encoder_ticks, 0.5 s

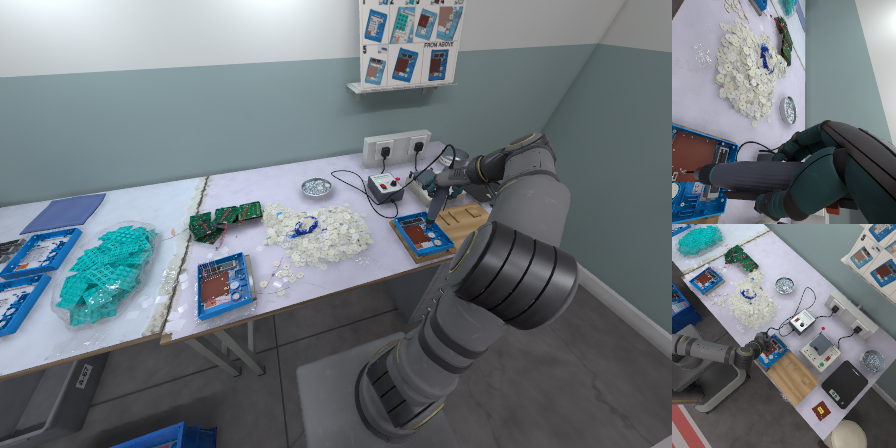R joints 79 10 26 87 40 73 -121, 404 -285 195, 35 -28 -89, 64 77 1, 32, tips 13 14 105, 21 59 106, 5 59 106. Torso joints 339. Base. Head -17 45. Camera 17 134 573, 68 -21 -71, -29 -96 0
2944,2167,2349,3043,2502,2873,670,32,13,14,105,21,59,106,5,59,106,339,0,0,2048,1853,2561

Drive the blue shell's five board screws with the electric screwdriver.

2942,2163,2350,3060,2506,2861,662,17,13,26,104,19,53,104,5,54,104,339,0,0,2048,1853,2561
